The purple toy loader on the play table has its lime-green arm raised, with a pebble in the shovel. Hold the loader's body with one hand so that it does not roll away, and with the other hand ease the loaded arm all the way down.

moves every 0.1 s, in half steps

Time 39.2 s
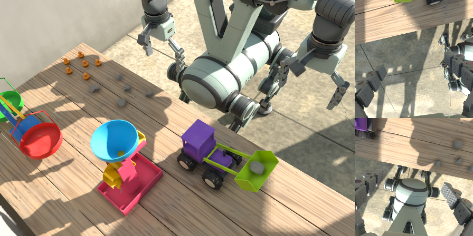C553 R475663427500600500424500565116e425618494 L567652376500600500424500565116e633610427

R500500500500500500478 L500500500500500500471
R507500489496500500500 L492504497498500500500
R519502472492500503500 L477510490496500502460
R533502452488500505500 L460516482492500505460
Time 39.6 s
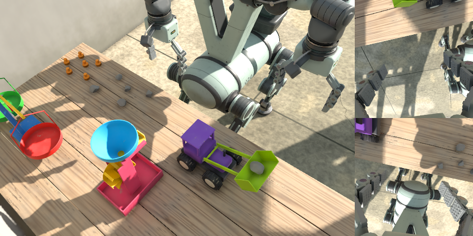C553 R478663423499600496424501565102e427618492 L563653375499600498424501565110e632609426

R543502435483502508500 L445522476490500505460
R554498422477502508500 L433524471489500507460
R559496413475502511500 L426526468487500507460
R563498411475502511500 L424528466485500510460
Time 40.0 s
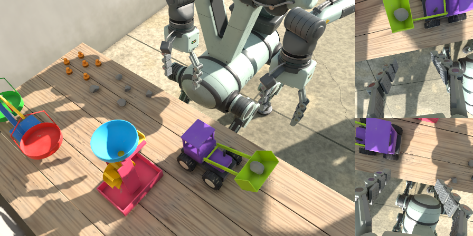C553 R490663406491598481424506565094e438616483 L548659368495599489424503565068e624603422

R561504409475500509500 L424530468485500510460
R553512412475500509500 L430534469487500509460
R544518419475500509500 L441538472487500509460
R533522434479500506500 L455536479489500507464
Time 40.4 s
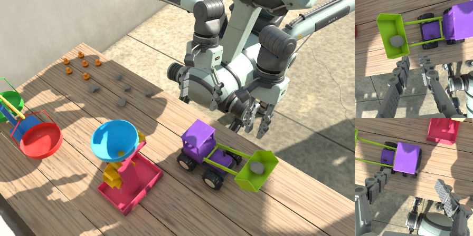C553 R501666387485592465424512564094e453616473 L534667362490597480423505564014e615600417

R521524452485500506500 L470530485492502505500
R509518471490500503500 L483520490494502505500
hold
hold
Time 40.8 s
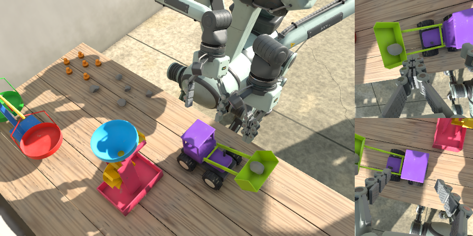C553 R503669382483590460424514563094e457618471 L531671360488597477424506564000e612600415

hold
hold
R497518492 L498510498
R492534483 L498520498
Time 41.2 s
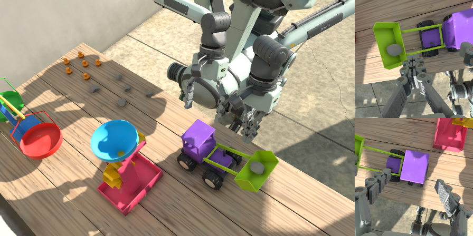C553 R502671381483590460424514563094e457619470 L531672360488596477424506565000e613600415

R490548477 L498528496500498500500
R490550477 L498528496
R490548479 L496530496
R490540481498500500466 L497530494
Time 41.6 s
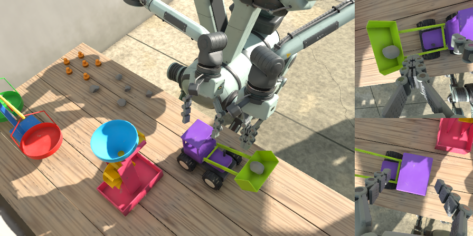C553 R500682376483590460424514563094e457625468 L530678359488596477423506564000e611602413

R494530485 L498528496
R497520490 L498522498
R498510496 L500516498
L500512498
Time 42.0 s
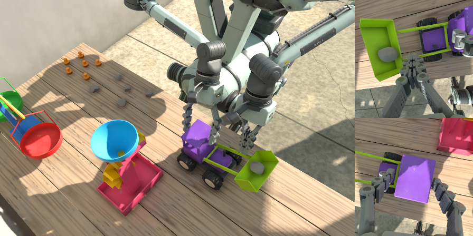C553 R499686374483590459424514563075e458627467 L530683359488596477423506564000e610603412

hold
hold
hold
R500500500 L500504500
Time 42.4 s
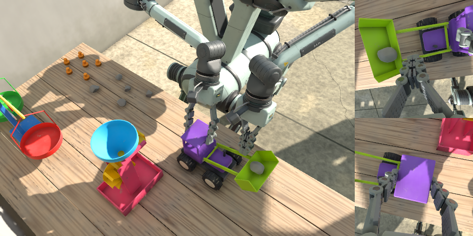C553 R499686375483590459424514563065e458627467 L530683359488596477423506564000e610603412

L500510500500500502500
R500502500 L504516500502500504500
L506518497502500504500
L506522495504498504500
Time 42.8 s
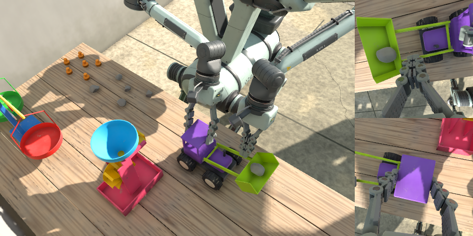C553 R499686375483590459424514563065e458628467 L530686358486596477423503564000e612605411

L506524495505498506500
L506524495505500506500
L504524498505500506500
L502524498504500504500
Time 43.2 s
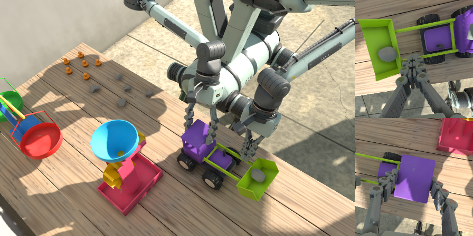C553 R499686375483590459424514563065e458628467 L532692358481596481423498563000e614609410

L502524498504500504500
L502524498505500506500
L500524500505500506500
L498524500505500506500
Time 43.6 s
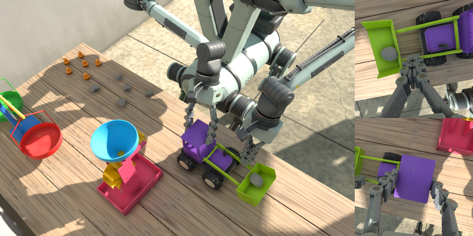C553 R499686375483590459424514563065e458628467 L532696357478596484423492563000e615613409

L498524502505500506500
L498522502504500504500
L496520502504500504500
L496518502504500504500
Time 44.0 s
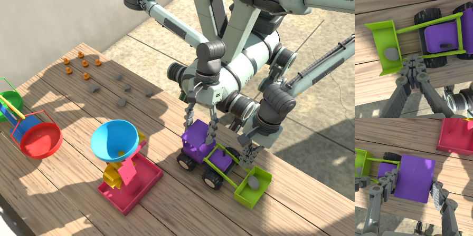C553 R499686375483590459424514563065e458628467 L531701358474596488423488563000e616616408

R502502498 L496518502504500504500
L496516502
L498514500
L500512500
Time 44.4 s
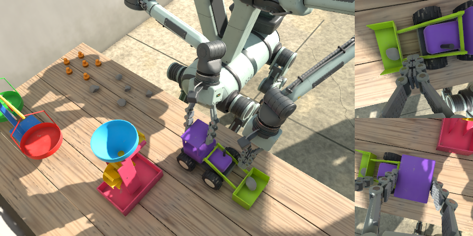C553 R499685375482590459424514564065e458628467 L531703358473596489423486563000e616617408

R500504498500500500500 L500514500
hold
R500504498
hold
hold
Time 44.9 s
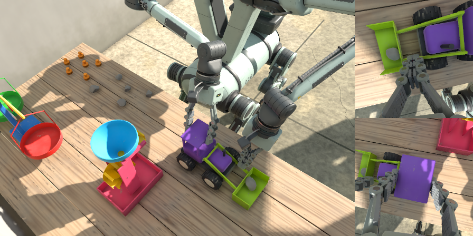C553 R499685375482590459424514564065e458627467 L531703358473596489423485563000e616617408

L502504500
R502504498500500500533 L504492500
R500504498500500500500 L506476501
L508458501
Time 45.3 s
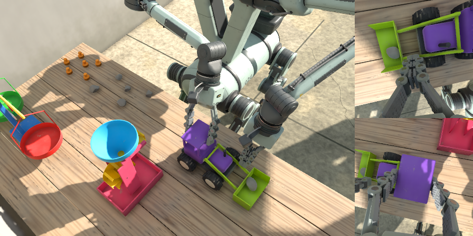C553 R499686374483590459424514564072e458628467 L532699358473596489423486563000e617617408

R498500500 L514444501
R500496502 L522438502500500500524
R502492504 L530440503
R503484506 L533442505500500500540
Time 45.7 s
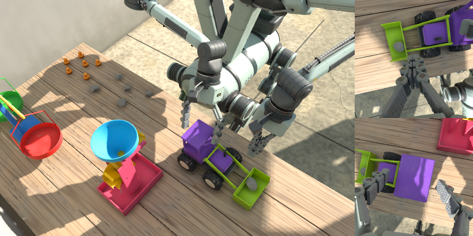C553 R499685375482590459424514564098e458627467 L536688359473596489423485563000e623618413

R505468514 L535446504500500500540
R508452521500500500518 L532450503500500498540
R513436529 L528456501500500498540
R516426535 L524462501500500498540e513500513
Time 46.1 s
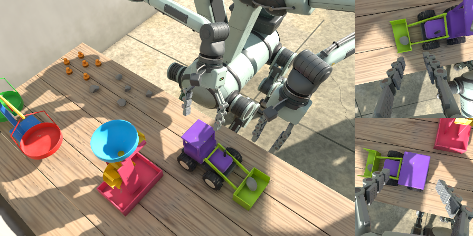C553 R502673380482590459424514563098e457621469 L544676360473596489424486563048e629621416

R514426535 L520470502500500500540e509498509
R511434531 L514478503500500500540e507500507
R510452521 L508484501500500500540e502500504
R507470513 L506490499500500498532e500500500
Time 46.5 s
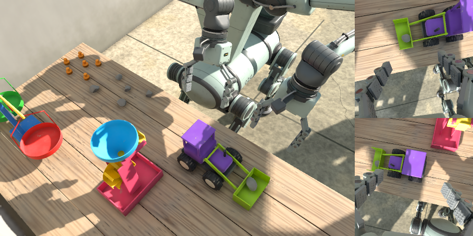C553 R504660386482590459424514564116e456614473 L546671360473595488424486563104e631621418

R503484506 L502494500e500498500
Le500498500
hold
hold
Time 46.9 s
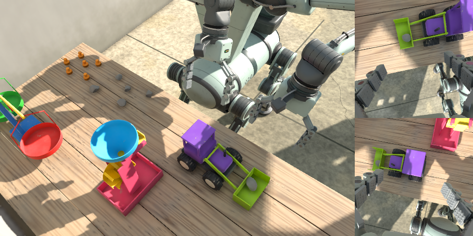C553 R504659387482590459424514564116e457612473 L547670360473596488423486563115e631621418

hold
hold
hold
hold
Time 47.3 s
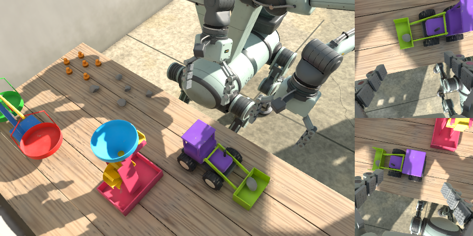C553 R504659387482590459424514564116e457612473 L547670360473596488423486563115e631621418

hold
hold
hold
hold
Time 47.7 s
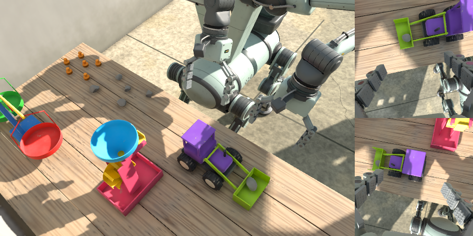C553 R504659387482590459424514564116e457612473 L547670360473596488423486563115e631621418

done
